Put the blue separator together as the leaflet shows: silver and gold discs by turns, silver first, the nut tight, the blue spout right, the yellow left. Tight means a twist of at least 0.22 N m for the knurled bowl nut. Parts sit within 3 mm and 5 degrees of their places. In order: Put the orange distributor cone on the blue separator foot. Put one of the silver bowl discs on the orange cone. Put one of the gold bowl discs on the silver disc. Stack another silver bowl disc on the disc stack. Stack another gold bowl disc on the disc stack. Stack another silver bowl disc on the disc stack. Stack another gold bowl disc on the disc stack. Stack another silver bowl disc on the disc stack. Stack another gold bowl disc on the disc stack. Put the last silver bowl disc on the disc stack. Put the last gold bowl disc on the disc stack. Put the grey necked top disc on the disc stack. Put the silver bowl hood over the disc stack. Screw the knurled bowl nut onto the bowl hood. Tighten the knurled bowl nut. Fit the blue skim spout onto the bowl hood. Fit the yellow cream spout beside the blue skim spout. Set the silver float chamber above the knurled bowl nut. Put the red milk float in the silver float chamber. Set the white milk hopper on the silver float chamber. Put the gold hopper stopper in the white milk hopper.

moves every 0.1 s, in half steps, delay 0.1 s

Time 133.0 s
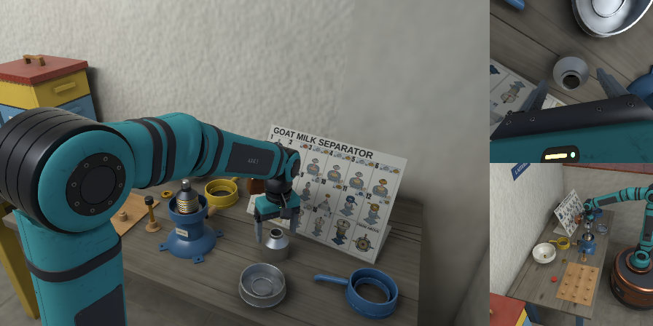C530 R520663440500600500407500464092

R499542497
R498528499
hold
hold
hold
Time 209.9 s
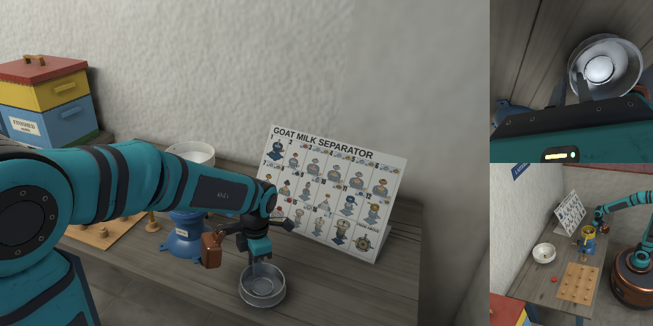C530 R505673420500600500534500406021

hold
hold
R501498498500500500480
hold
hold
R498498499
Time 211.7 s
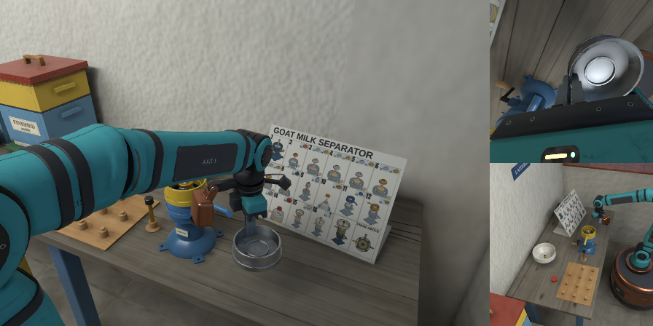C530 R500641424500600500534500406005

R433394560
R426404567
R419418573
R413430579
R407444584
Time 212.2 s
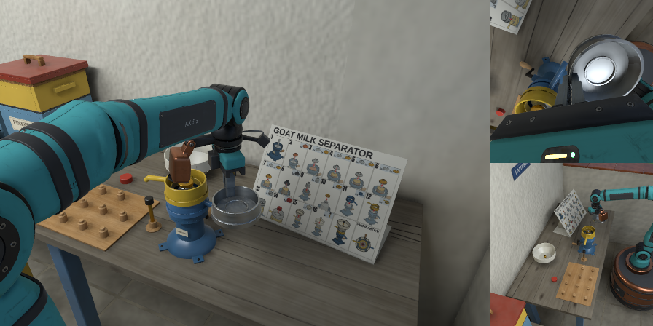C530 R486619437500600500534500406005

R403456588
R399470591
R399482591
R403496587
R413508579
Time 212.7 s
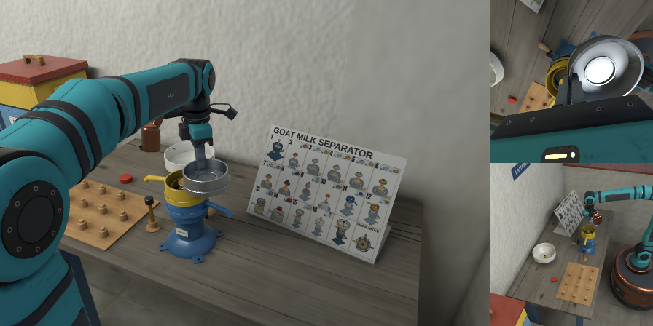C530 R466612455500600500534500406005

R431518561
R451522543
R472518521
R487508510
hold
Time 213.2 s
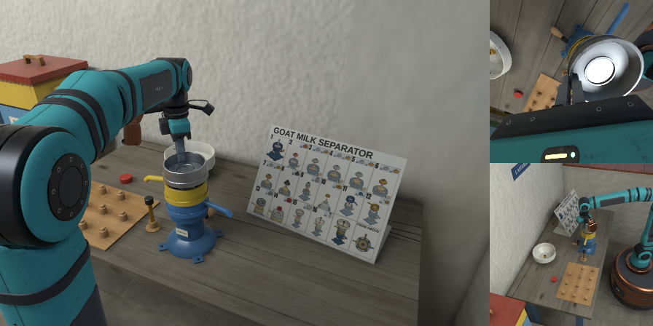C530 R454615465500600500534500406005

R500498500
hold
R501498496498500499500
R501502496
R501508496
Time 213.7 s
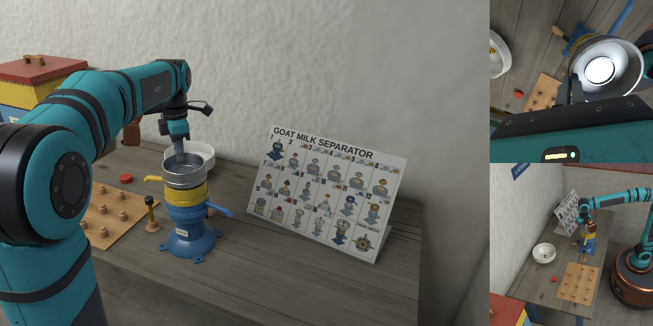C530 R454616466500600500534500406005

R501516498
R501520498
R501516498
R501508498
hold
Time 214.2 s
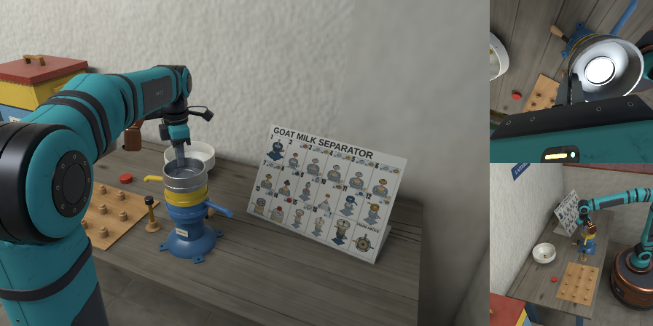C530 R454620466500600500534500406005

hold
hold
R501498498500500500510
hold
hold
hold
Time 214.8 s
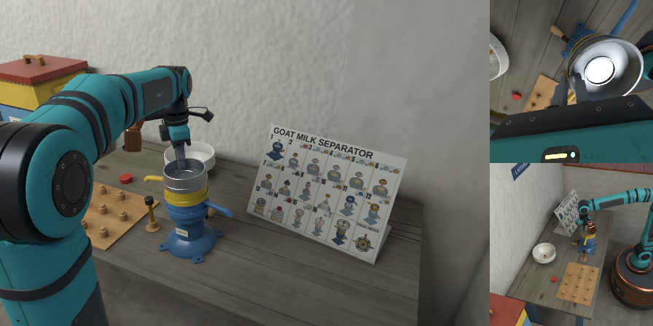C530 R454620466500600500534500406015

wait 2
R499476497
R498456499
R494446504
R484452513
R464472535
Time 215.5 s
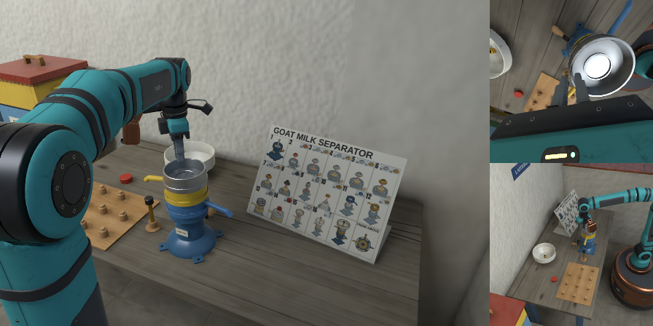C530 R454614466500600500534500406015

R443492557500500500540
R425514576500500500540
R414530586500500500540
R410540591502500501522
R410546591
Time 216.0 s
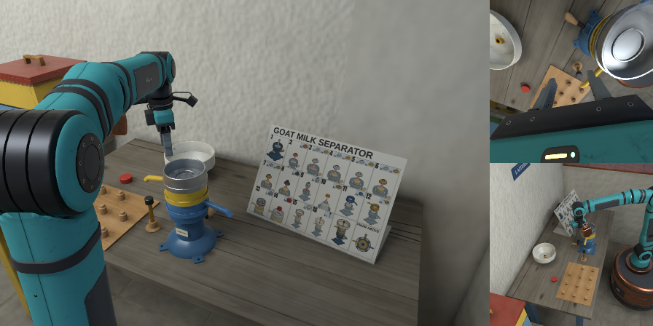C530 R441615480500600500534499406062

R410550591
R410554591
R410556591
R411558589
R412560588
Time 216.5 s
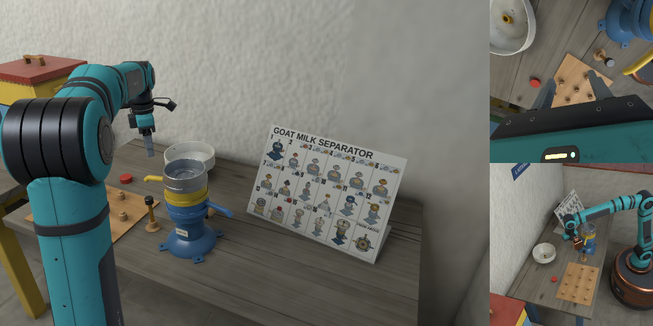C530 R422625498500600500534500406062

R414562586
R414564586
R416564587
R417568585
R417572583
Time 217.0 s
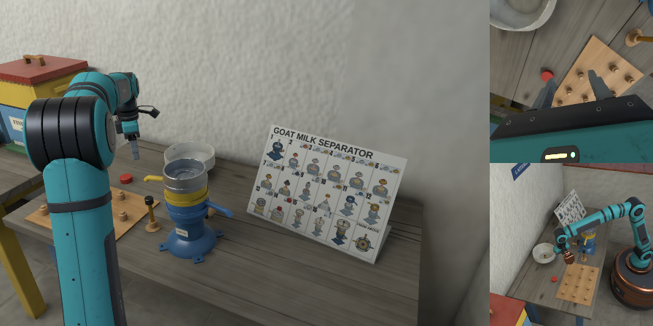C530 R403640518500600500534500406062

R421576581
R424578578
R436578565
R450574549
R469564529
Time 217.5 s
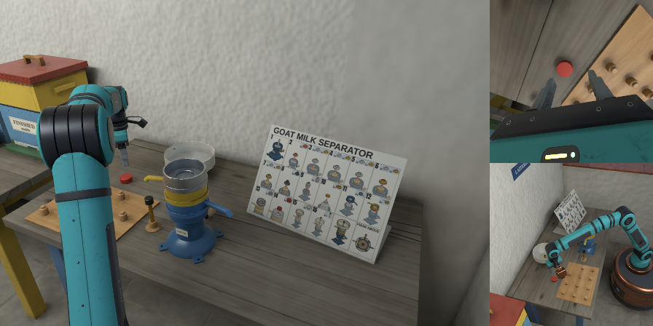C530 R389655532500600500534500406062

R484552513
R496532505
hold
R501504498
hold
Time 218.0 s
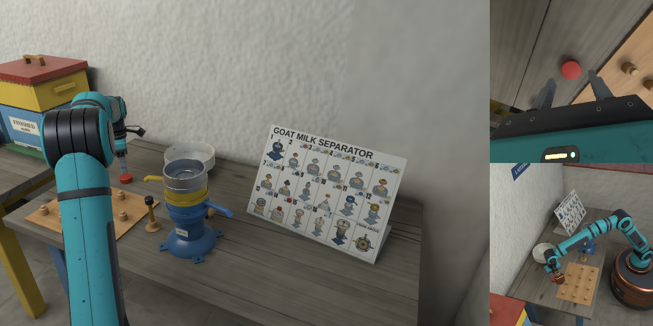C530 R386664535500600500534500406062

hold
hold
R501512498
R500528500
R500542500
R500546500
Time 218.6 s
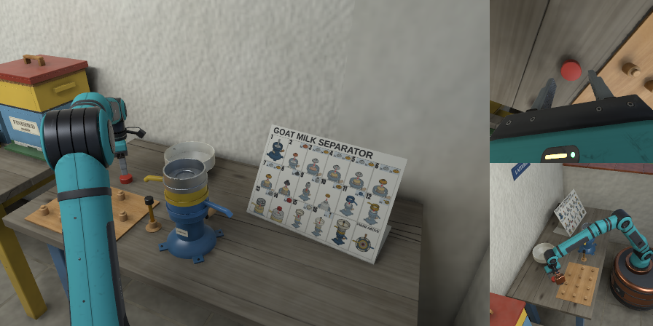C530 R386667535500600500534500406062

R499542497500500500500
R499536497
R501522498
R501510498
hold
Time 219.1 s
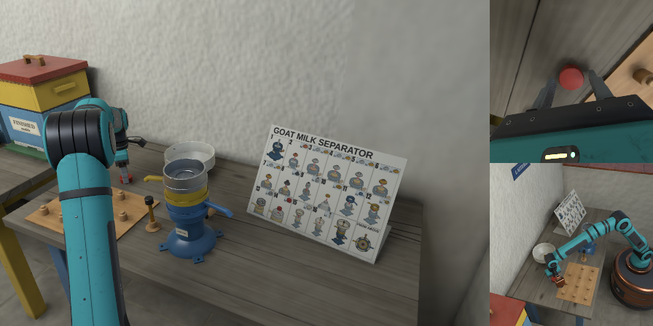C530 R386675536500600500534500406062

hold
hold
R501496498500500500460
R501496498500500500460
R501496498500500500460
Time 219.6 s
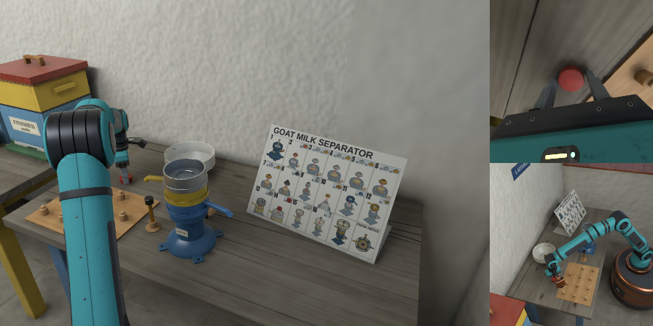C530 R386675535500600500534500406045

R501496498500500500490
R501496498500500500490
R501496498500500500490
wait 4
R503482497
R505466493
R517446479
R532432463
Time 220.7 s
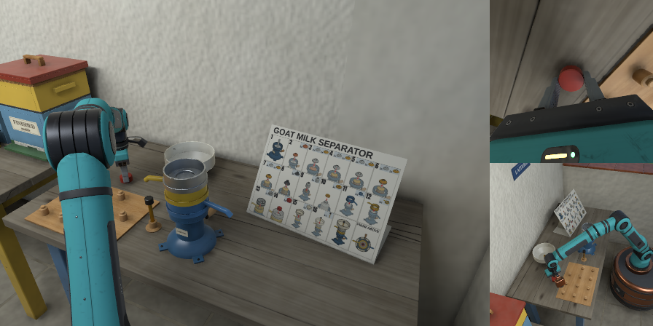C530 R386672535500600500534500406044

R548418444
R560408429
R566404421
R570404416
R572406415
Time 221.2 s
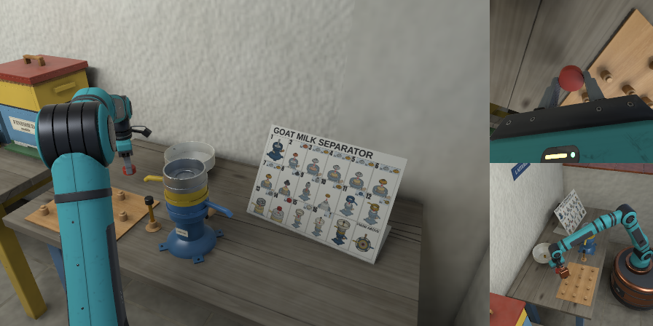C530 R396656523500600500534500406044

R575408414
R575408414
R576410412
R576410412
R576412412
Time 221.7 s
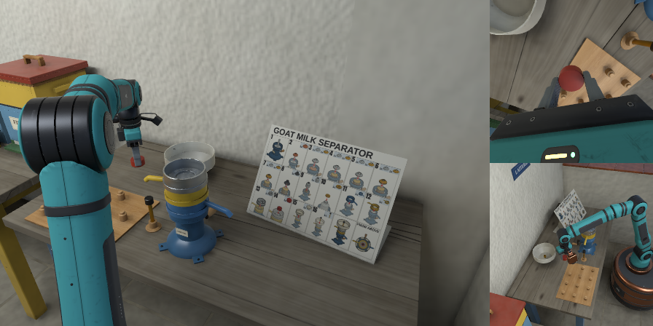C530 R412638506500600500534500406044

R577414410
R577416410
R577416408
R580418407
R580422407
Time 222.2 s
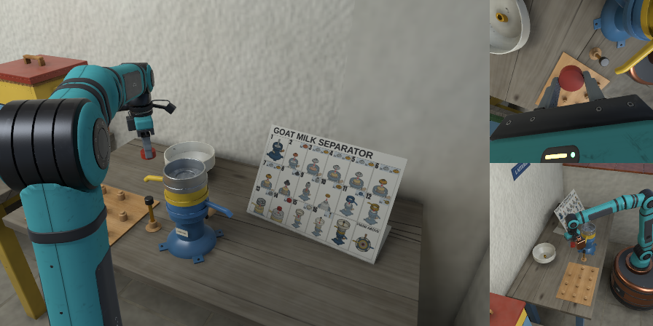C530 R426623490500600500535500406044

R582424406
R583430404
R585434400
R585444398
R585458398
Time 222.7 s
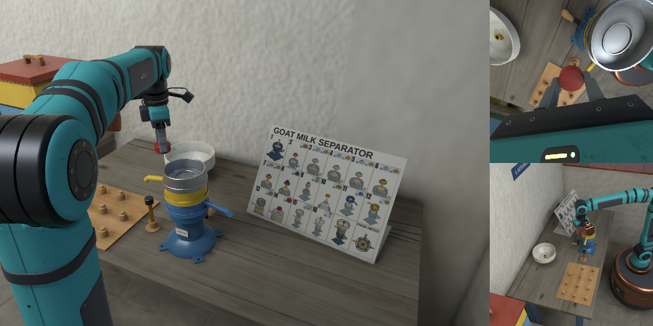C530 R442608472500600500534500406044

R578484411
R564510424
R543532450
R524540471
R512532485
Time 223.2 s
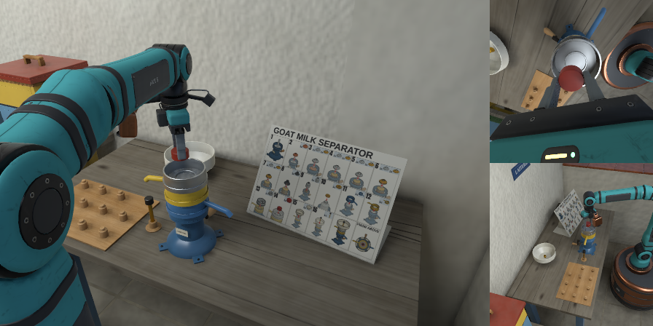C530 R458606454500600500534500406044

hold
hold
hold
hold
R501514498
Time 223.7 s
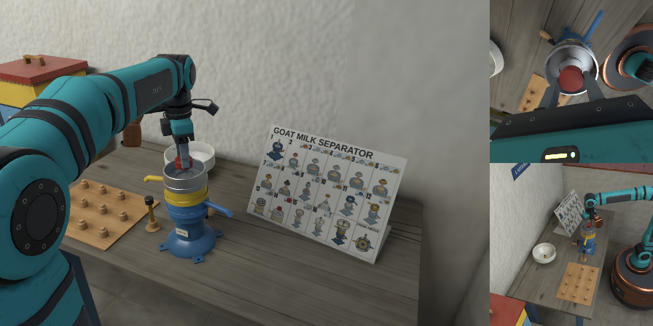C530 R459610453500600500534500406044

R501530498
R501538498
R500536500
R499530497
R499524497
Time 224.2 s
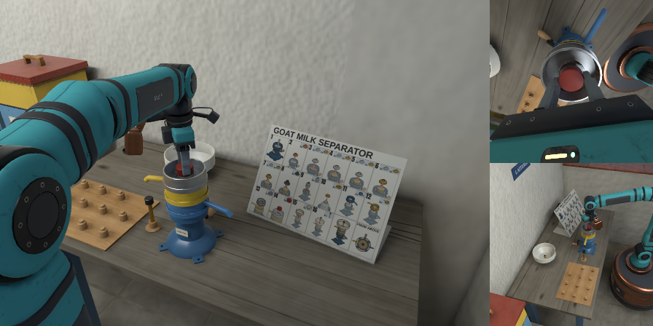C530 R459617453500600500534500406044

R499514497
hold
hold
hold
hold
R501498498500500500512
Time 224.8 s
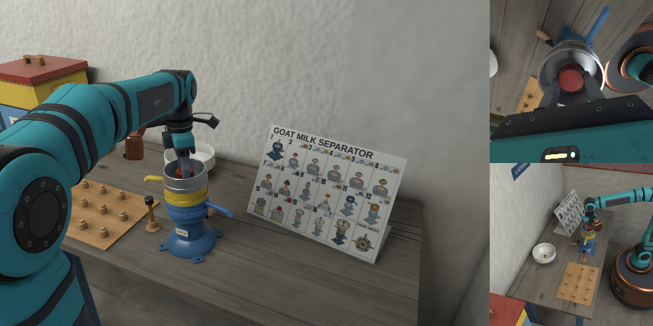C530 R459619453500600500534500406044

hold
hold
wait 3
R499476497
R500454500
R497434512
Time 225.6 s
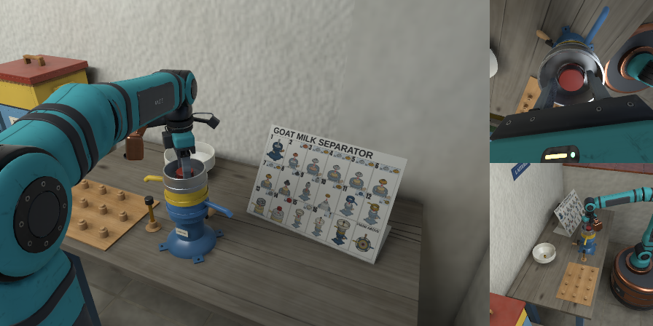C530 R459618453500600500534500406056

R499430530502500501468
R495444562
R494464592500500500500
R492490617
R492510628
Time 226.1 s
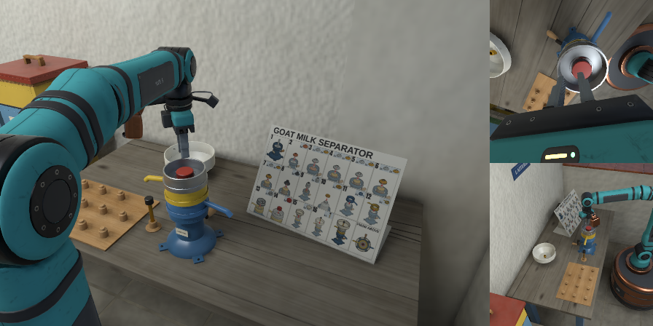C530 R458606461500600500534500406024

R492526630
R490536627
R491544626
R492550624
R493556620
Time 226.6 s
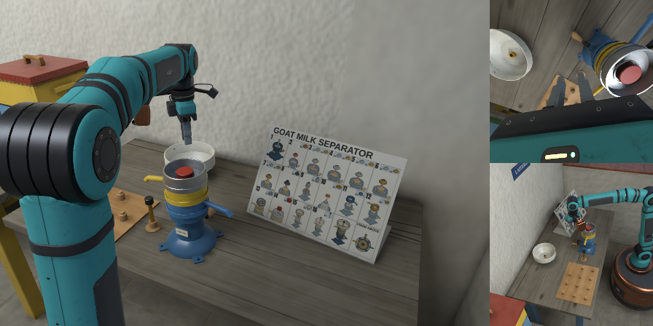C530 R456611488500600499534499406024

R492562617
R492568613
R493574611
R493582605
R495590595
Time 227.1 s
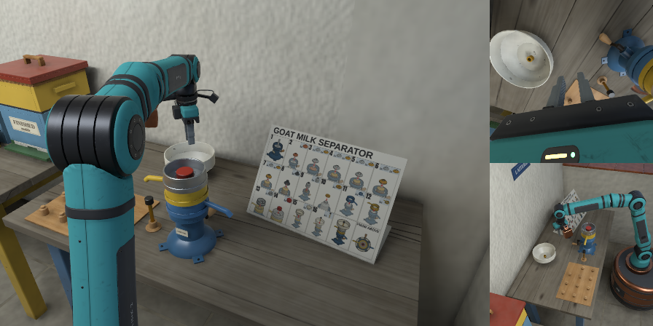C530 R454626514500600499534499406024

R496594576
R498594555
R498580532
R499562513
R501536503
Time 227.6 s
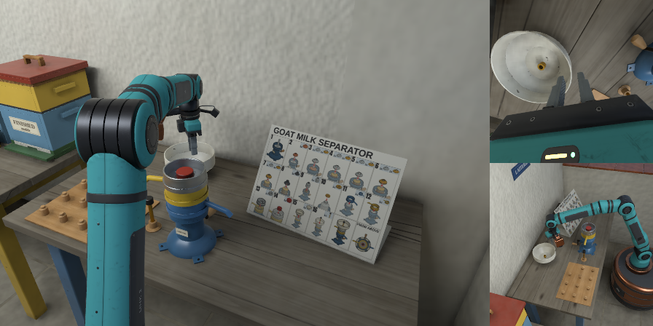C530 R453644528500600499534499406024

hold
hold
hold
hold
R501516496
R504536495
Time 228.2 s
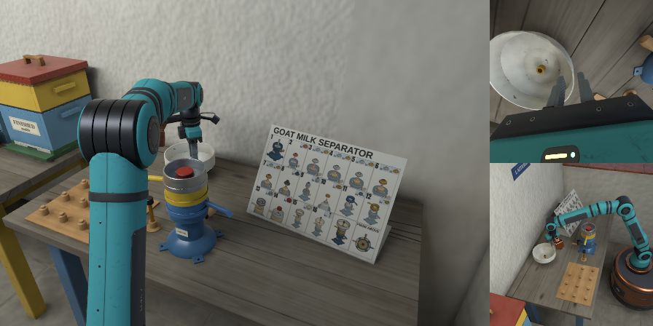C530 R453649528500600500534500406024

R504554495
R503560497
R501556496
R501550498
R501532496
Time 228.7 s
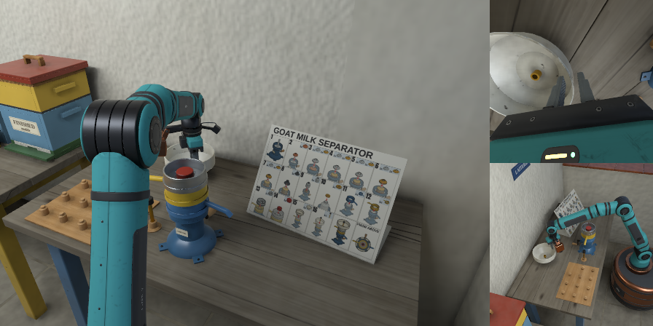C530 R453659528500600500534500406024

hold
hold
R501498498
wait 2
R501498498500500500476
hold
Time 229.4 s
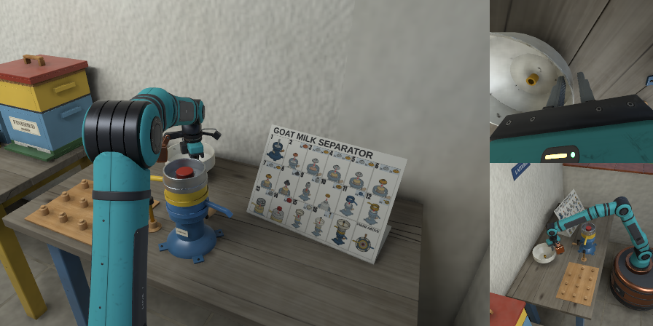C530 R454663528500600500534500406024

hold
hold
R501496498
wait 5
R501494498
hold
hold
R501472496
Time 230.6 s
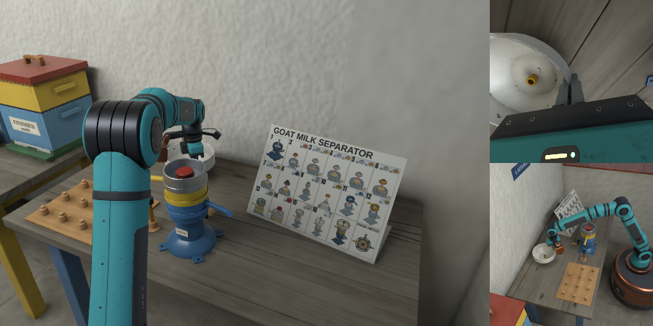C530 R454663528500600500534500406003

R500446494
R501410487
R503382475
R505368459
R509364444
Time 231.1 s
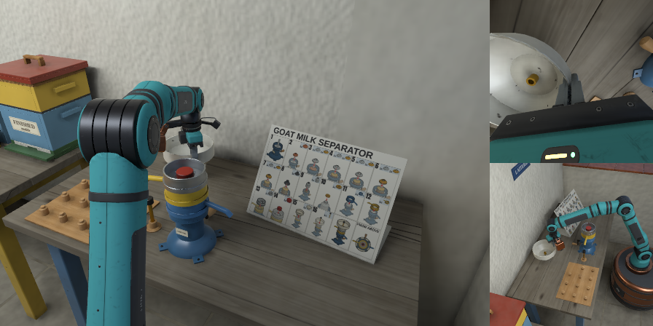C530 R454647525500600499535499406003

R509372428
R511378418
R511386407
R513392402
R514400394
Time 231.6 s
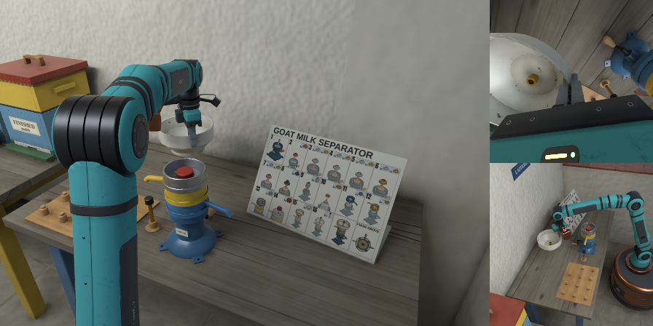C530 R456625510500600499534499406003

R516404390
R516410384
R516416379
R516420377
R516426373
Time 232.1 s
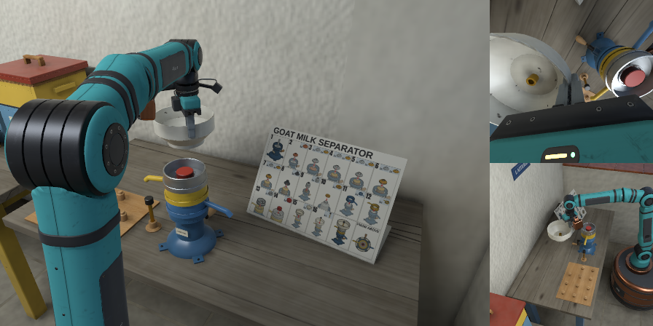C530 R459606485500600499534499406003

R517432371
R518438367
R517444365
R518450363
R518460361
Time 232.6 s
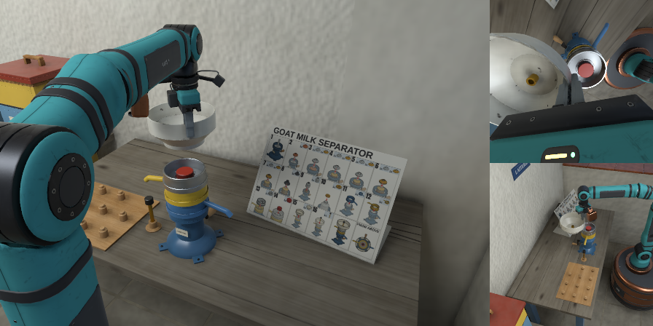C530 R463595462500600499535499406003

R518470361
R516490368
R514510383
R510528416
R508534447
